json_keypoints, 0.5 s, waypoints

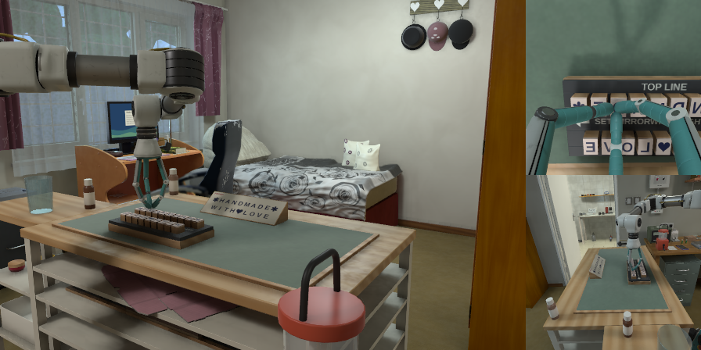R 375 -475 81, 0 0 -100, -96 -29 0, 3, tips 0 -6 199, 8 4 200, -4 7 200. Base. Camera -964 -631 398, 98 -14 -17, -14 -99 0
{"arm": {"points": [374.5, -474.9, 201.5, 385.9, -471.8, 81.5, 364.3, -478.3, 81.4], "thumb": [0.0, -6.4, 199.2], "index": [7.7, 4.2, 199.8], "middle": [-3.9, 6.9, 199.9]}, "base": [0.0, 0.0, 0.000]}

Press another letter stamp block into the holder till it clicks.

{"arm": {"points": [370.2, -478.5, 189.5, 381.1, -475.4, 69.5, 360.0, -481.5, 69.4], "thumb": [0.0, -7.0, 198.8], "index": [7.4, 4.4, 199.8], "middle": [-3.4, 5.8, 199.7]}, "base": [-0.2, -0.2, 0.000]}
